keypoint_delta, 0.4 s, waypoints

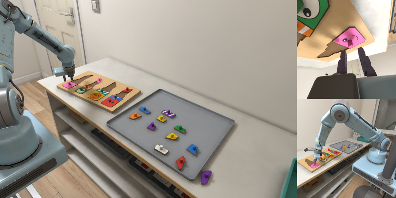R -446 570 1061, -17 93 34, -89 1 -46, 26. Base. Camera 637, 2 55 83, 100 -4 0

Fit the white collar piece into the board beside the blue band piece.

R608479395529507479521507499 B500500500
